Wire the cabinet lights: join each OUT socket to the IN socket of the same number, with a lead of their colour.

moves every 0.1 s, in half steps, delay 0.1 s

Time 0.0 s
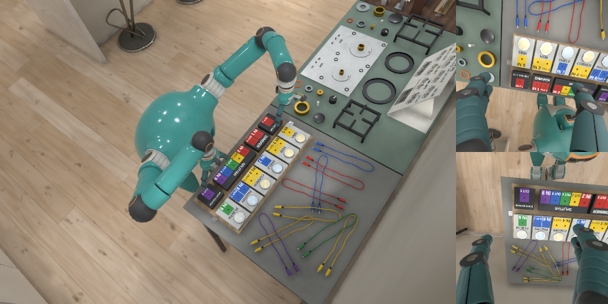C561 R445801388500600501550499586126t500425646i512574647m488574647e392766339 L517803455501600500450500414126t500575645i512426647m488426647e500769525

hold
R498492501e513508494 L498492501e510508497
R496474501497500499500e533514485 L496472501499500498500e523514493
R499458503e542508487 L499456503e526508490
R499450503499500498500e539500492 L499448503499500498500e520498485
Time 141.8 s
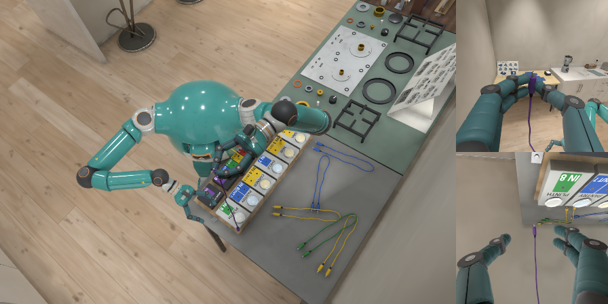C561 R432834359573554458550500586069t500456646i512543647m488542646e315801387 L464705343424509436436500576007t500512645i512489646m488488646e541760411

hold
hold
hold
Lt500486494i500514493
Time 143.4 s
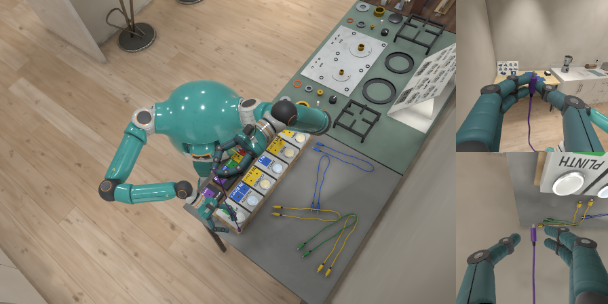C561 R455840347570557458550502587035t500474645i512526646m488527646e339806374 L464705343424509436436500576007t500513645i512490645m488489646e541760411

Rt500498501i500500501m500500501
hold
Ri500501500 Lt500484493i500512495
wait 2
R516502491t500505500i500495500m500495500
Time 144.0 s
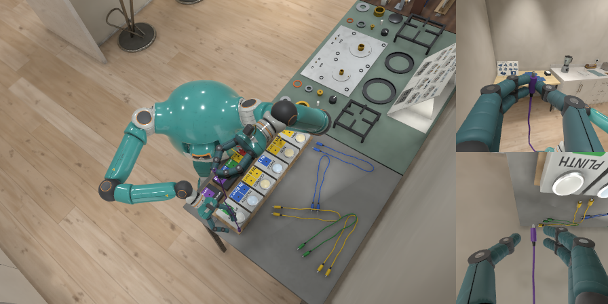C561 R455840347570557458550502587036t500473646i512526647m488526647e338806374 L464705343424509436436500576007t500513645i512490646m488489646e541760411

R534504481497500499500
R541502478t500501500i500499500m500499500
R538502480t500505499i500496499m500496499
R521500487t500501500i500499500m500499500
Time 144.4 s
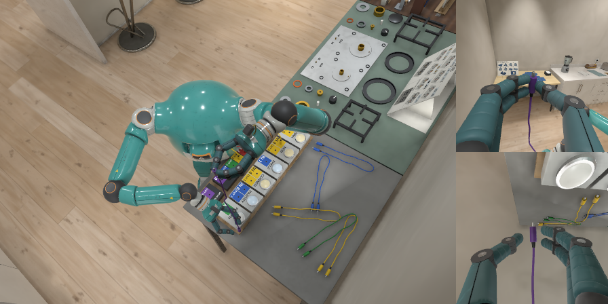C561 R461840344571556457550503587028t500477646i512522647m488522647e344807372 L465705343424509436435500576007t500513645i512490646m488489646e541760411

Rt500507498i500495499m500494499
Rt500499500i500500501m500499500
hold
hold
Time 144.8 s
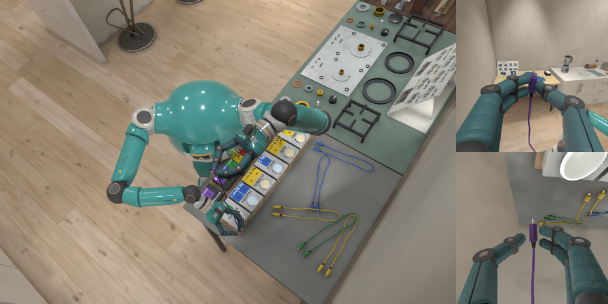C561 R464840342571556457550503587021t500481644i512519646m488519646e347807372 L464705343424509436436500576007t500513645i512490646m488489646e541760411

Rt500499501
Rm500501500
hold
Rt500504500i500495499m500497500
R503500501t500506500i500494500m500496501
R504500501i500494500
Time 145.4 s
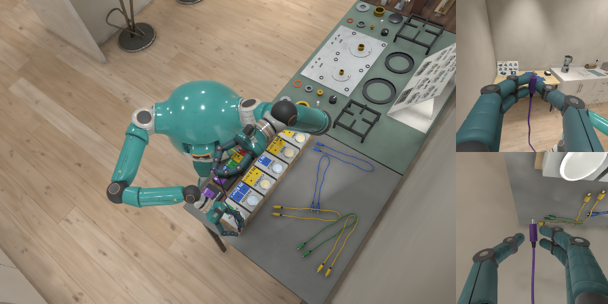C561 R464840342571556457550503587021t500480646i512519647m488519646e347807372 L464705343424509436436500576007t500513645i512490646m488489646e541760411

Rt500505500i500495500m500495500
Rt500505500i500494500m500494500
R500500500501500497500t500505500i500494500m500494500
Rt500501500i500499500m500494500
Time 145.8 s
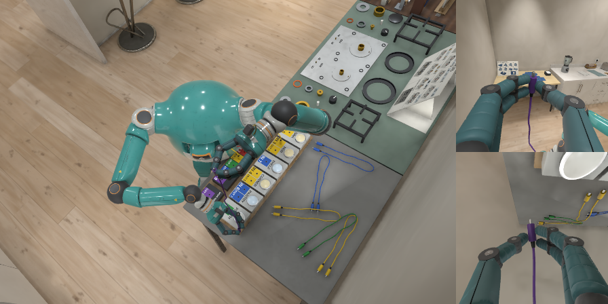C561 R464840342571556457550502587009t500486646i512513647m488513647e347807372 L464705343424509436436500576007t500513645i512490646m488489646e541760411

Rm500494499
Rm500494500
Rt500506498i500494498m500498499
Rt500513495i500489496m500494497
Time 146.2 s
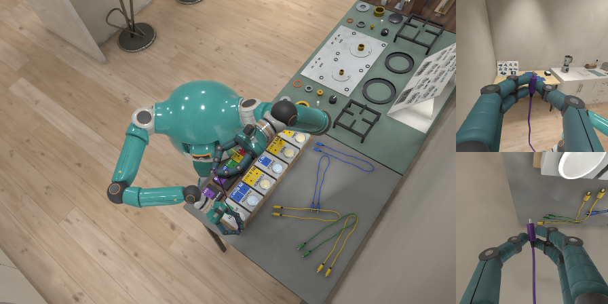C561 R464840342571556458550502587007t500486646i512512647m488508647e347807372 L464705343424509436436500576007t500513645i512490646m488489646e541760411

Rt500515494i500488496m500493496
Ri500488495m500493496
Ri500487495m500493497
Ri500486494
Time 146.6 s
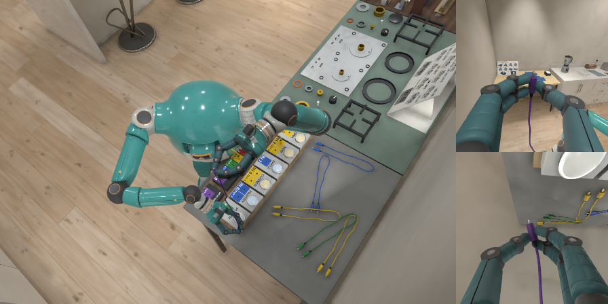C561 R464840342571556458550502587003t500490645i512512647m488506646e347807372 L464705343424509436436500576007t500513645i512490646m488489646e541760411

R498498501498500501500t500512494m500493497 L500504500503500501500
R491482497494500502500i500485494 L501522496513500507500
R478462490488498502500t500513494i500486495m500491496 L503546491526498515500
R460434481480494504500i500486494 L506580486546496525500t500483492i500511496m500511496
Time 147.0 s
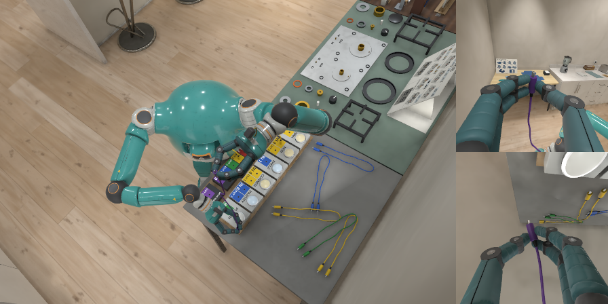C561 R462836341571554455550506587002t500490645i512512647m488506646e345805372 L465710342424511436435489575007t500513645i512490646m488489646e543762412

R445410473475492506500t500514494 L507608481561494535500
R438394471470492505500t500514493i500485494m500491496 L503622478569492539500
R438394471468492506500e443424533 L502626479572490540500e529528531
R440392469469492508500e451422537 L495626478573488540500
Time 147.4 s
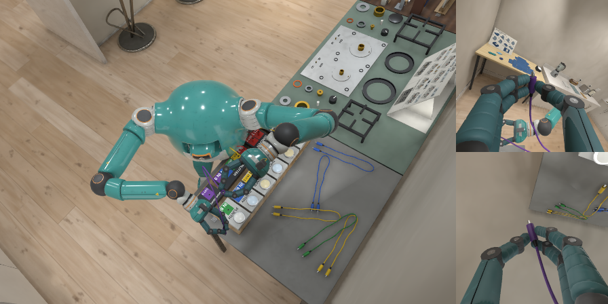C561 R451817336572548449545524586001t500490645i512512647m488505645e336794375 L466732338423519439441444558007t500512645i512489646m488488646e548769416

R442388468470494510500t500515493m500491496e455434537 L489624478573486540500
R445388467469494508500i500484493e462444537 L483626478575482539500
R448388468467494508500 L478626476577480538500
R452384467468496510500 L472620477575478537500
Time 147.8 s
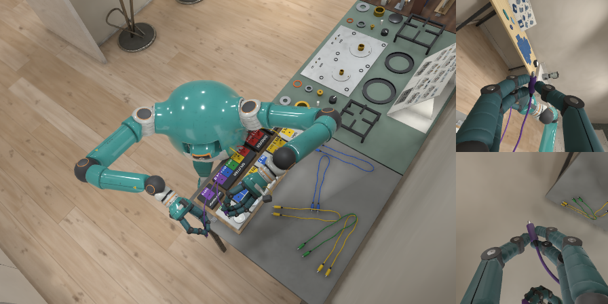C561 R438792328572539442538547579001t500490645i512512648m488504645e325779384 L463760333423528443460409508007t500512645i512489646m488488646e552773420

R456384466468496510500 L464624478577476536500
R462382466468498510500 L458620480574474535500
R464382465468498512500 L453618479574472533500
R468380464468498512500 L447614479574470533500e471500455
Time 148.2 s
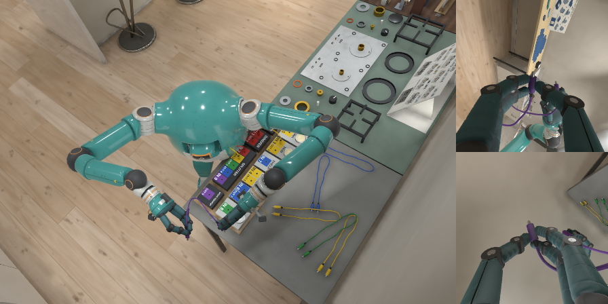C561 R429766321571529436532568566000t500491645i512512648m488504645e322770390 L454787328424538448490413451007t500512645i512489646m488488646e551776414

R472380465466500513500e508482506 L443610478573468531500e462494447
R476378464466500513500e526466502 L437610480572468529500e456492441
R480380462469502514500 L435612481570466528500
R483374466468502512500 L435602481567464527500
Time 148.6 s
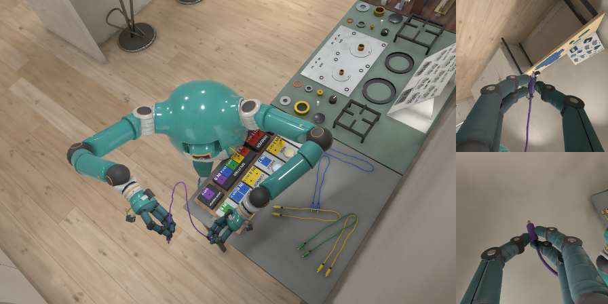C561 R423739312569519430524585547000t500491645i512512648m488504645e325763391 L441812324425547454523453415007t500512645i512489646m488488646e543776402

R485388467471502514500 L438596484564464524500
R490412474476502510500 L453574485550472518500
R493440483485502507500 L470548491531480511500
R498470492492502502500 L486526496516490505500
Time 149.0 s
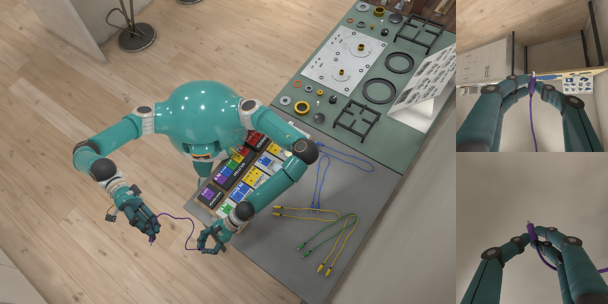C561 R420717306567511427517594530000t500491645i512512648m488504645e335757389 L429831321427554458547495412007t500512645i512489646m488488646e529775390

R499488498
hold
L500498500500500500500
hold
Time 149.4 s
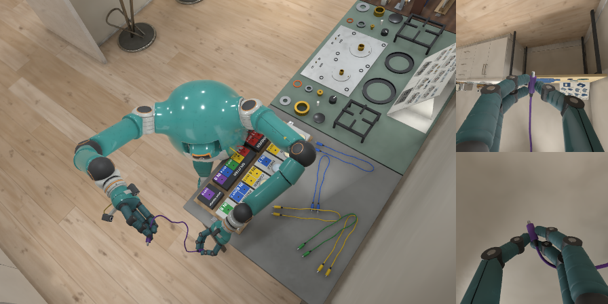C561 R420715305566510426517595528000t500491645i512512648m488504645e338755389 L428833320427554458550500413007t500512645i512489646m488488646e527774388

hold
Lt500488494i500510496m500509496
Lt500496498i500503499m500503499
Lt500501500i500499500m500499500
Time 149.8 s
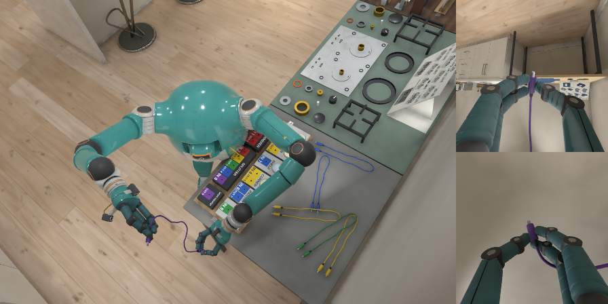C561 R420715305566510426517595528000t500491645i512512648m488504645e338755389 L428833320427554458550500413007t500512645i512489646m488488646e527774388

L500498500t500502500i500498500m500498500
Lt500503500i500497500m500497500
Lt500504500i500496500m500496500
Lt500512500i500488500m500488500
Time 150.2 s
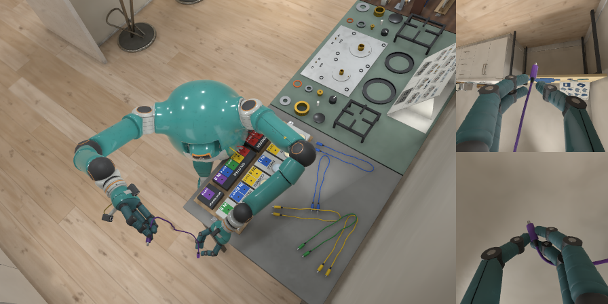C561 R420715305566510426517595528000t500491645i512512648m488504645e338755389 L428833320427554458550500413013t500516645i512486646m488486646e527774388

Li500489500
hold
Li500496500
hold
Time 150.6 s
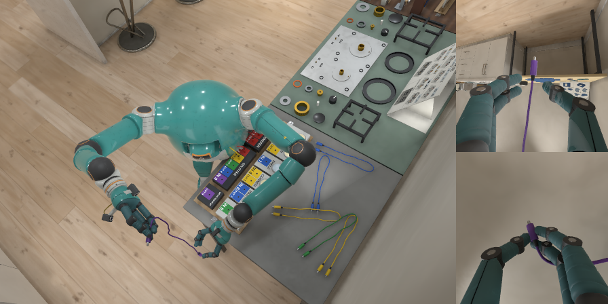C561 R420715305566510426517595528000t500491645i512512648m488504645e338755389 L428833320427554458550500413034t500526645i512475646m488475646e527774388

hold
L501502502
L508514506
L518526511
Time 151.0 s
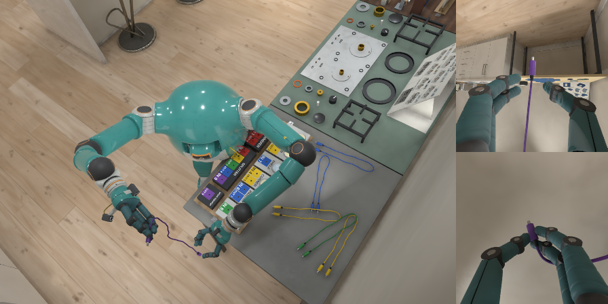C561 R420715305566510426517595528000t500491645i512512648m488504645e338755389 L429833321427554458550500413035t500527645i512474646m488474646e527774388

L523530512
L520526510
L513516507
hold
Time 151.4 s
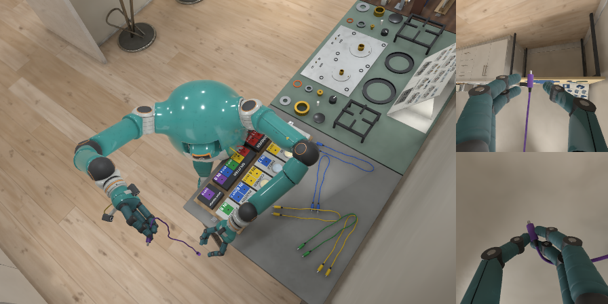C561 R420715305566510426517595528000t500491645i512512648m488504645e338755389 L433839323427554458550500413035t500527645i512474646m488474646e530776389

L500500500
hold
hold
hold
